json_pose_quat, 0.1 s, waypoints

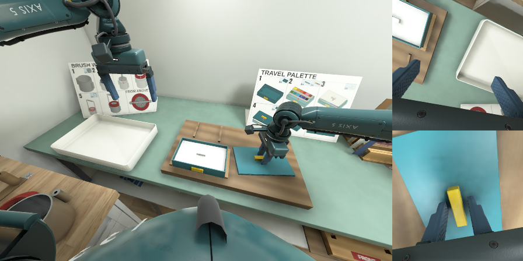R 433 -231 51, 1 -1 -100, 100 5 1, 31. L 454 220 287, 0 0 -100, 0 100 0, 110. Base. Camera 112 6 481, 73 6 -68, 8 -100 0
{"right": {"position": [0.433, -0.231, 0.051], "rotation": [0.006, 0.690, 0.724, -0.001], "gripper": 0.031}, "left": {"position": [0.454, 0.220, 0.287], "rotation": [0.000, 0.000, 1.000, 0.000], "gripper": 0.110}, "base": [0.000, 0.000, 0.000]}

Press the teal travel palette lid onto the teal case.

{"right": {"rotation": [0.007, 0.690, 0.724, -0.001], "gripper": 0.007}, "base": [0.000, 0.001, 0.000]}
